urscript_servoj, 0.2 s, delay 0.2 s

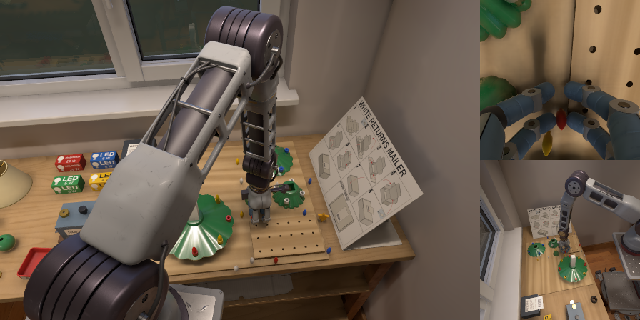R joints 20 64 109 -2 7 144, 649 -169 36, 0 0 -100, -96 -29 0, 9, tips 19 -13 146, 18 12 147, -18 14 146, -18 -12 147. Torso joints 546. Base. Camera 68 -199 908, 68 10 -73, 12 -99 -2
servoj([0.3561, 1.1196, 1.9027, -0.0276, 0.1220, 2.5206])
rq_move(238)
set_thumb([0.019, -0.013, 0.146])
set_index([0.018, 0.012, 0.147])
set_middle([-0.018, 0.014, 0.146])
set_ring([-0.018, -0.012, 0.147])
set_torso([0.546])
set_base([0.000, 0.000, 0.0000])

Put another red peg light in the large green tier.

servoj([0.3426, 1.0494, 1.9615, 0.0052, 0.1314, 2.4122])
rq_move(254)
set_thumb([0.019, -0.006, 0.147])
set_index([0.018, 0.004, 0.147])
set_middle([-0.018, 0.015, 0.146])
set_ring([-0.018, -0.012, 0.146])
set_base([0.000, 0.000, 0.0001])
